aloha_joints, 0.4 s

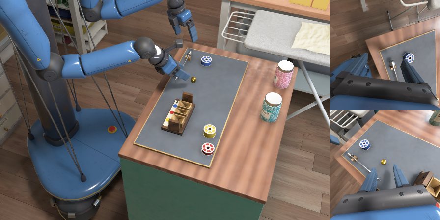R joints -44 7 94 10 -59 166, 450 188 83, 37 56 -74, 83 -56 0, 45. L joints 35 -14 125 2 -94 -142, 350 395 87, 26 14 -95, 93 -32 21, 94. Torso joints 629. Base. Camera 974 -796 1069, -36 58 -73, 85 52 0
[0.610, -0.247, 2.186, 0.035, -1.636, -2.479, 1.00, -0.771, 0.120, 1.636, 0.167, -1.032, 2.901, 0.48, 0.629, 0.000, 0.000, 0.000]

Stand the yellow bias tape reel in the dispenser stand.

[0.610, -0.247, 2.186, 0.036, -1.635, -2.480, 1.00, -0.785, 0.169, 1.536, 0.182, -0.992, 2.867, 0.48, 0.629, 0.000, 0.000, 0.000]
